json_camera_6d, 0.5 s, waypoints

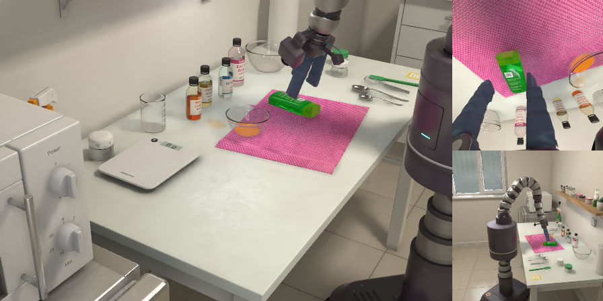R 196 -170 1726, -26 73 63, -65 35 -68, 86. Camera 1495, 3 -88 -48
{"arm": {"position": [0.196, -0.170, 1.726], "rotation": [0.714, 0.585, -0.385, -0.649, 0.347, -0.677], "gripper": 0.086}}

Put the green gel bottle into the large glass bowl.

{"arm": {"position": [0.180, -0.130, 1.763], "rotation": [0.720, 0.582, -0.379, -0.642, 0.349, -0.683], "gripper": 0.086}}
